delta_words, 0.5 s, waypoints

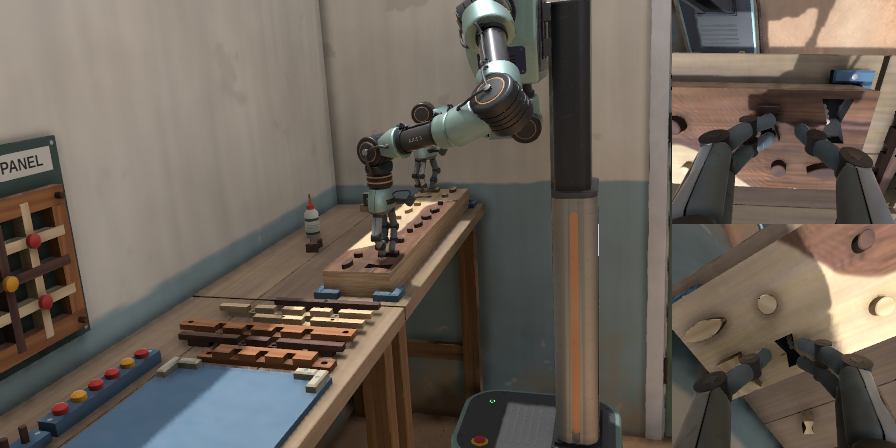R 260 437 2224, 0 100 0, -70 0 -71, 27, tips 0 -22 146, 12 21 146, -12 22 147. L 74 448 1576, 0 100 4, -40 3 -92, 20, tips 0 20 145, 12 -17 145, -12 -17 146. Base. Camera 534, -2 23 97, 100 9 0

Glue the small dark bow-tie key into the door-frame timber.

R left 18 away 10 tipaway 0 open 1t500500500i500500501m500499500 L left 15 up 10 away 20 cw 5 open 16t500505500i500488502m500489502 B500500501
